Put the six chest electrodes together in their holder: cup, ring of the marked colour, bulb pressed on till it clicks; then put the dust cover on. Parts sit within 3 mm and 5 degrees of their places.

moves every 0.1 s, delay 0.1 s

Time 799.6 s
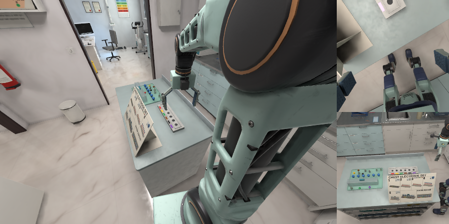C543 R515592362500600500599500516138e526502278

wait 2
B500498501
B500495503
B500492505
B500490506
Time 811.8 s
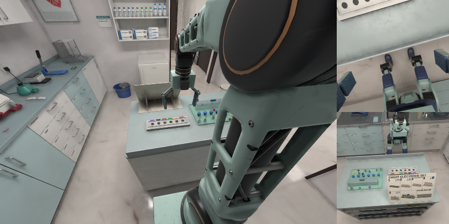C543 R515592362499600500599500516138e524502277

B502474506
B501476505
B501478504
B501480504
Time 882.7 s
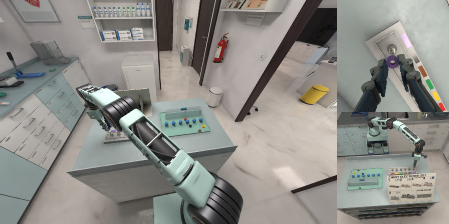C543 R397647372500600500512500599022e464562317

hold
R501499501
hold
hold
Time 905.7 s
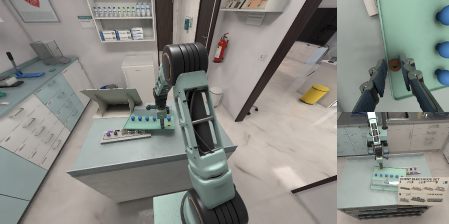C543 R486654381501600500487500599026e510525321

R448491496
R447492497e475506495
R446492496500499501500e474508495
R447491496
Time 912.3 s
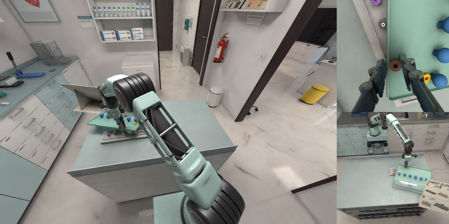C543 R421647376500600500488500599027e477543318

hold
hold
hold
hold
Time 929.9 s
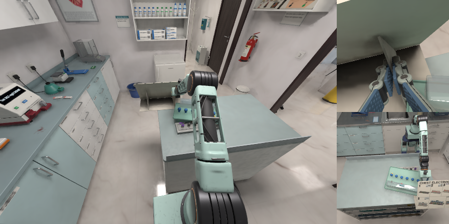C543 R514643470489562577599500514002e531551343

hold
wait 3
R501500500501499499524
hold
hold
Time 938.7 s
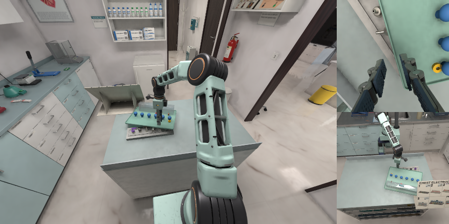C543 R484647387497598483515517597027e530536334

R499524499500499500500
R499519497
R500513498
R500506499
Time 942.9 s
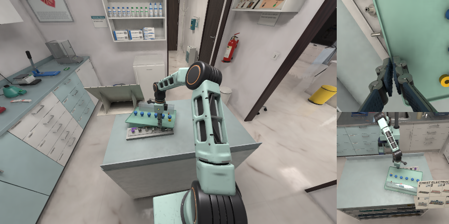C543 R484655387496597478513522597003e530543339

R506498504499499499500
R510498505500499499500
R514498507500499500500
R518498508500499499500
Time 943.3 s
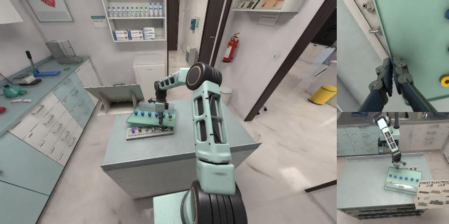C543 R487655388497597477511523597003e531544340

R520498509500498499500
R521498509500498499500
R520499509500499499500
R520499508500499499500
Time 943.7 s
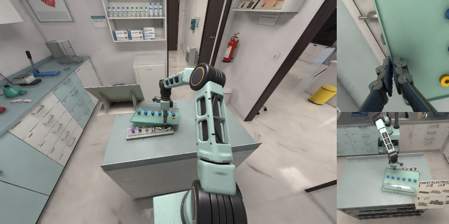C543 R495654392498597476507524597003e534545340

R520499508500499499500
R521500508501498499500
R523500509501498499500
R525499509501499499500
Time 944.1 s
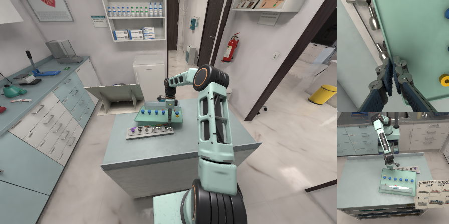C543 R504654396499597476503524597003e538547341

R525499509500498499500
R526500509500498499500
R525500508501498499500
R525500508501499499500
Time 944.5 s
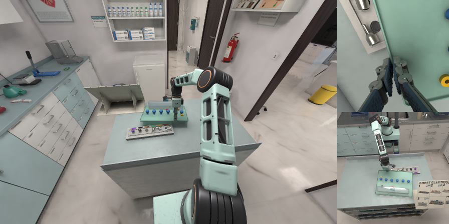C543 R514655400500597476499524597003e542549342

R523499507501499499500
R519500507501499499500
R516500506501499499500
R512500504
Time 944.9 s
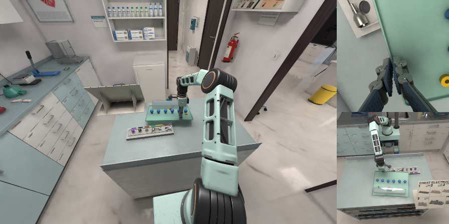C543 R524655403501597478496522597003e546550342

R508499502500500499500
R504499501
hold
hold
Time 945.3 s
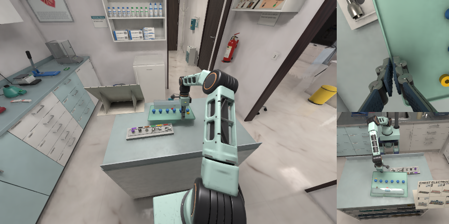C543 R528655404501597478495522597003e547551342

hold
hold
R503499501
R506499501500500499500
R512499502
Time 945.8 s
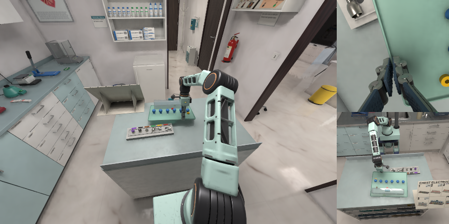C543 R529655404501597478495522597003e547551342

R516499502500500499500
R521499503501499499500
R523500504
R526500505500499499500
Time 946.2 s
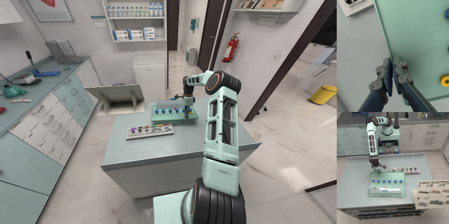C543 R536655405502598478492522597003e550552342

R527500505
R528500505501500499500
R530500504501499499500
R530500504
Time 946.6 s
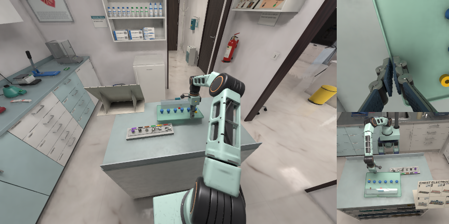C543 R548656408502598478490522597003e554554342

R528500504501500499500
R527500504501500499500
R526501503501499499500e514508498
R526501502e514507497
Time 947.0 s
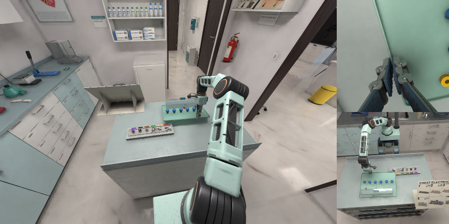C543 R560656409503598479488521597003e559557341

R528502500502500500500e513504498
R530502499502500500500e513502495
R530502497502500500500e514501494
R530502495502500500500e514500494
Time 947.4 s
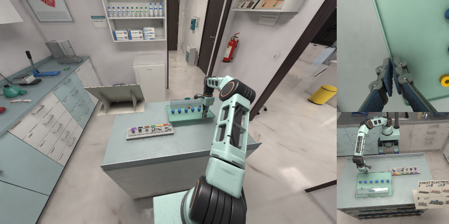C543 R572657409503598481486519597003e565560340

R529503494502500500500e514499493
R524503493502500500500e513497492
R521503492502500500500e513496492
R517503490502500500500e512494491
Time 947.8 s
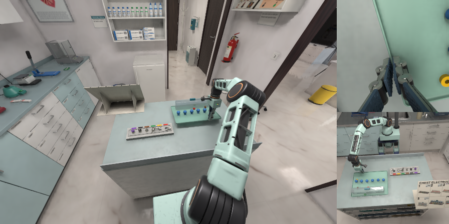C543 R584659407503599484485516598003e571560337

R513504489502500500500e510492490
R510504486502500500500e509489489
R509505484502500500500e510487487
R510505481503500501500e511486485
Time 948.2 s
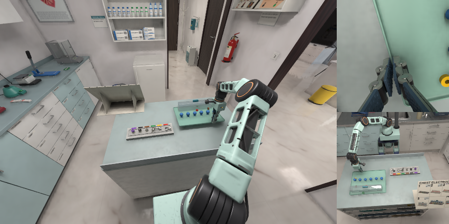C543 R589662402502599488485513598003e576556332

R509505480503500501500
R508505480503500501500
R507505481503500501500
R507506482502500501500
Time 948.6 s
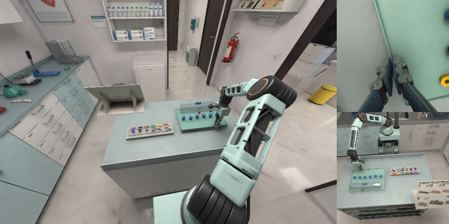C543 R593665393501600493485507599003e580550325

R506505484502500501500
R504505488502500501500
R502504491502500501500
R501504494
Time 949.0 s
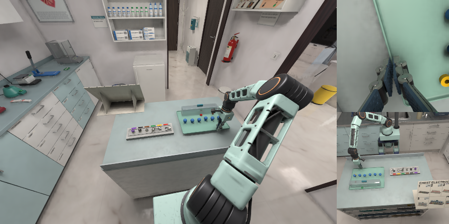C543 R596667387501600497485503599003e583546320

R501504497502499501500
R500504498
R500503498502500501500
R499503498
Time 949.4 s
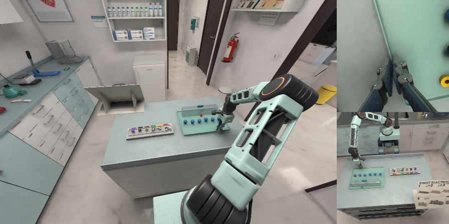C543 R596669386500600499485501599003e584545318

R500502498501500500500
R500502499501499500500
hold
hold
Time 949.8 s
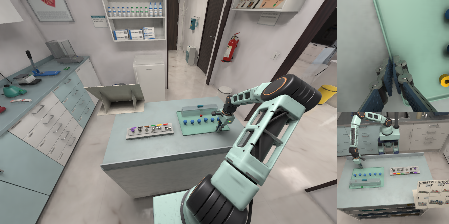C543 R596671386500600501485499599003e585545317

hold
hold
hold
hold
R500501500500499500514
R500501500500499500506
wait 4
R500501500
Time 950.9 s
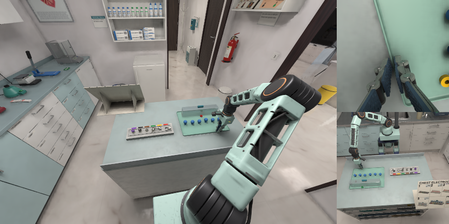C543 R596671386500600501485499599014e585545318

hold
hold
hold
R500495501
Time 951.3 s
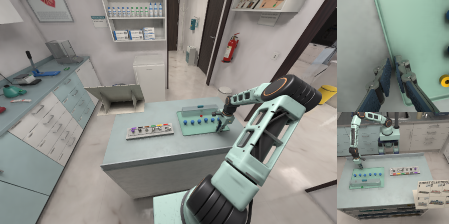C543 R596671386500600501484499599012e585545317

R500485500
R498470501
R495457501501500501500
R488453503502503501520
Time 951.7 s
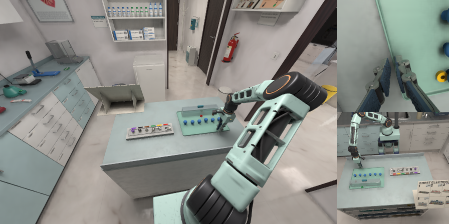C543 R596664386500600502484499599012e584542315

R479454505503506501500
R468459507504508501500
R461466509505511502500
R456474511507514502500
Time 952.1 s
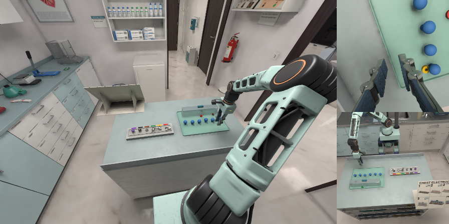C543 R587644388499600507492493599032e577529309

R452480513508515503500
R449486512507514504500
R448490512507514504500
R448492513508514504500
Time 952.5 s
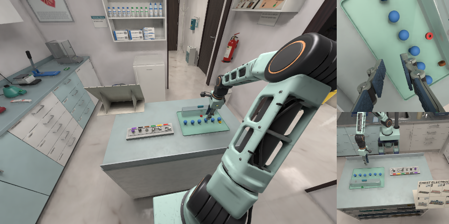C543 R566635392498598518514483598032e565520306

R448492513508514505500
R449493512507514506500
R449494512507514506500
R448494512508514506500
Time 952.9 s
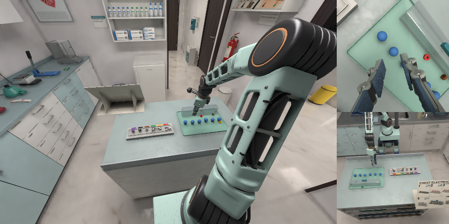C543 R544632398496595530535474590032e553515305

R447493512508514506500
R448493512507513507500
R449493513507513507500
R449494513508513507500
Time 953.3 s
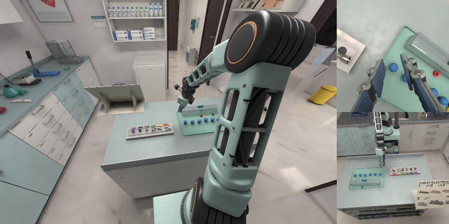C543 R521629403495591541556469577032e540512306

R447494513508513508500
R447493512508513509500
R448493512508513509500
R448493512507512508500
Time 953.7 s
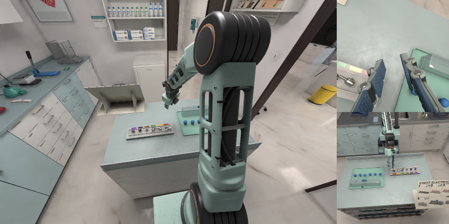C543 R498626408493585552573469561032e524512306

R448493512507512509500
R448493513508512510500
R448493512508511510500
R447493512508511510500
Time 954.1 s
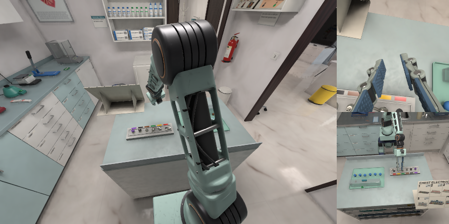C543 R476624413492578562587475543032e504515305

R448493512508511511500
R447493513508510511500
R447494514508510511500
R448497516507509511500
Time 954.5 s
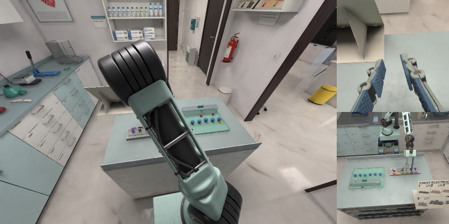C543 R453620419491570571596486526032e483523300

R450500519506508510500
R456506525505505507500
R463514531503503504500e483537524
R475519532
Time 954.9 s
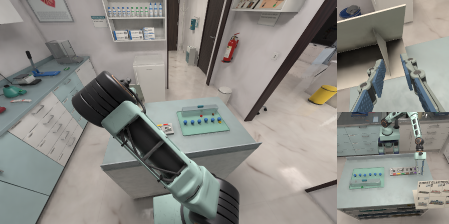C543 R431620427490562577599498514032e468538300

R490519527501500501500
R499514517
R502506507
hold
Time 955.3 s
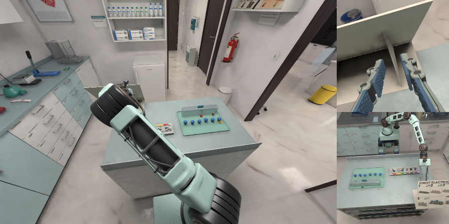C543 R424628438490561578599500512032e465550310

hold
hold
hold
R496508510
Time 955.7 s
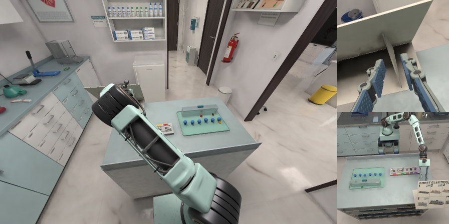C543 R424628438490561579599500513032e465550311

R492516520
R493522524
R495519523
R497515519
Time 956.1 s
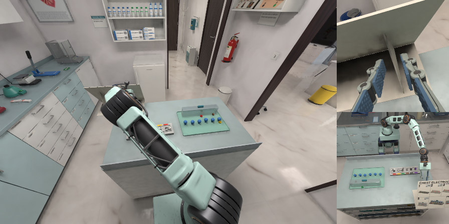C543 R422633445490561578599500513032e466558317

R498512516
R497511514
R498510513
R499511513
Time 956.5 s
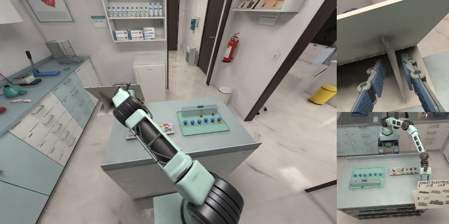C543 R420639452490561578599500513032e468569325

R498509512
R499506507
R500502502
hold
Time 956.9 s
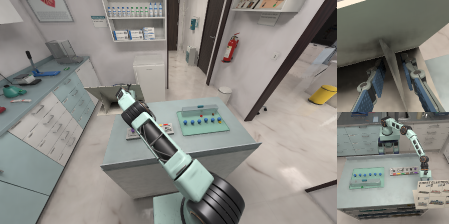C543 R420643457490561578599500513032e471577329

hold
hold
R500500500500500500468
hold
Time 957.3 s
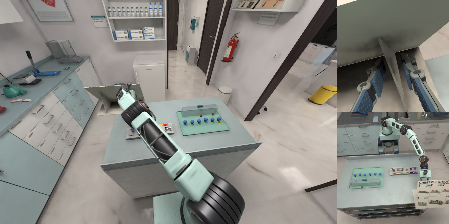C543 R420643457490561579599500513032e471577330

hold
hold
hold
hold
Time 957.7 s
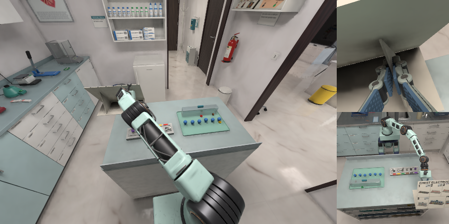C543 R420643457490561579599500513003e471577330

hold
hold
hold
R503499500
R507499499
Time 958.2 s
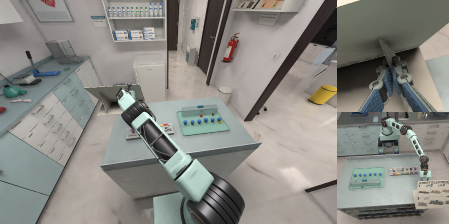C543 R420643457490561579599500513002e471577330

R513499498
R519498497
R527498496
R532499495
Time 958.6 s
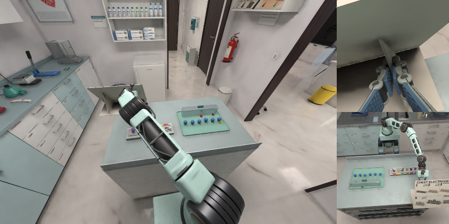C543 R427643456490561579599500513002e471571328

R535499494
R535499494
R536499494
R536500494500499500500
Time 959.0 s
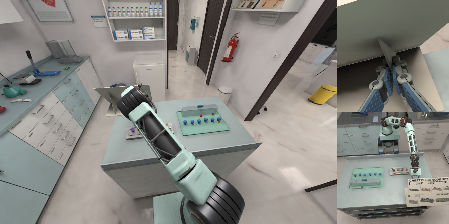C543 R442643454489561579599500513002e473560325

R536500495
R536499495
R536499495
R536500494
